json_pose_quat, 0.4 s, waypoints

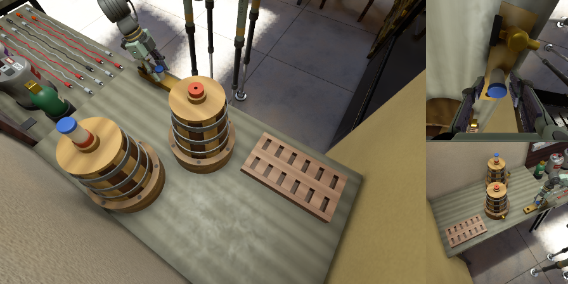R 546 -34 63, -3 34 -94, -100 -9 0, 50. Base. Camera 1010 405 652, -41 -19 -89, -41 91 -1
{"arm": {"position": [0.546, -0.034, 0.063], "rotation": [0.117, -0.726, 0.665, 0.129], "gripper": 0.050}, "base": [0.000, 0.000, 0.000]}

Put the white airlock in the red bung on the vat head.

{"arm": {"position": [0.545, -0.034, 0.063], "rotation": [0.118, -0.724, 0.668, 0.129], "gripper": 0.024}}
